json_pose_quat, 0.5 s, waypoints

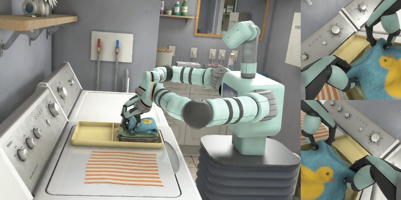R 508 -69 65, -11 18 -98, 99 14 -8, 11, tips 14 31 102, 18 53 104, 4 56 104. L 510 49 64, -11 -17 -98, -98 17 8, 11, tips 14 -31 101, 17 -53 103, 4 -57 104. Base. Camera 583 1299 529, -11 -96 -26, -99 9 8
{"right": {"position": [0.508, -0.069, 0.065], "rotation": [0.100, -0.654, -0.750, -0.034], "gripper": 0.011, "thumb": [0.014, 0.031, 0.102], "index": [0.018, 0.053, 0.104], "middle": [0.004, 0.056, 0.104]}, "left": {"position": [0.510, 0.049, 0.064], "rotation": [0.099, 0.645, -0.757, 0.029], "gripper": 0.011, "thumb": [0.014, -0.031, 0.101], "index": [0.017, -0.053, 0.103], "middle": [0.004, -0.057, 0.104]}, "base": [0.000, 0.000, 0.000]}

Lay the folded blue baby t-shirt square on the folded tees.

{"right": {"position": [0.506, -0.069, 0.064], "gripper": 0.000, "thumb": [0.014, 0.039, 0.100], "index": [0.018, 0.046, 0.103], "middle": [0.004, 0.050, 0.103]}, "left": {"position": [0.507, 0.048, 0.063], "gripper": 0.000, "thumb": [0.014, -0.039, 0.100], "index": [0.018, -0.044, 0.102], "middle": [0.004, -0.051, 0.104]}}
